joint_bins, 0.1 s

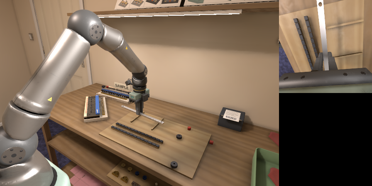R joints 20 34 19 97 -14 51 -79, 576 -61 911, 0 0 -100, 99 -11 1, 13. Torso joints 487. Base. Camera -76 -494 1343, 77 51 -38, 55 -83 0

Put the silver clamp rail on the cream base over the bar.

118 128 127 126 129 129 145 0 128 128 128 128
